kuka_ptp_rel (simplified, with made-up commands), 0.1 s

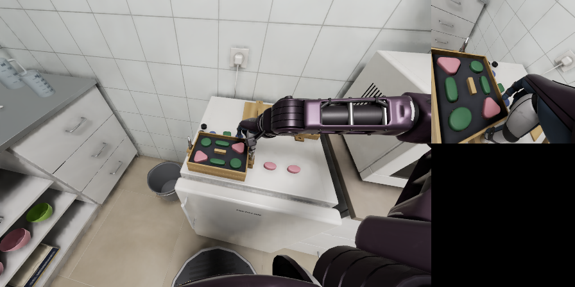R joints 112 64 -116 135 58 -60 66, 433 -164 129, 0 0 -100, 97 25 0, 35, tips 13 7 105, 13 72 105, 6 36 62, -8 34 55, -18 33 50. Torso joints 646. Base. Camera 126 -15 513, 64 -11 -76, -17 -99 0

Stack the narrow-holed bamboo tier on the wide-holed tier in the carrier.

PTP_REL {A1 -0.04, A2 1.59, A3 0.17, A4 -3.42, A5 1.48, A6 0.56, A7 -3.02}
GRIP(35.2)
